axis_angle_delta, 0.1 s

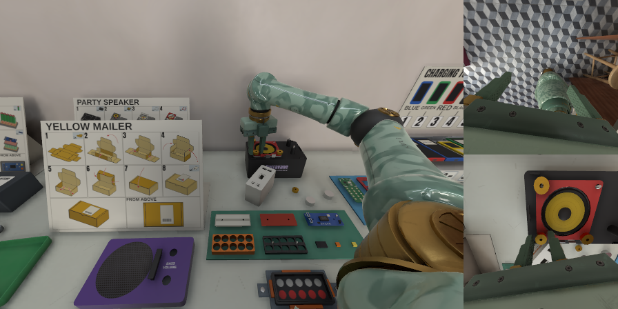R 498 -479 933, 1 0 -100, -49 -87 0, 28. L 239 479 958, 1 0 -100, 57 -82 1, 110. Base. Head -44 34. Camera 189 -61 1261, 60 -58 -56, -69 -72 0

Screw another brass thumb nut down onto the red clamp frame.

right position: -0.1 0.0 -0.1; rotation: 0.00 0.00 1.00 21.5; gripper: 3.6
left position: 0.0 0.0 0.0
base: 0.0 0.0 0.0
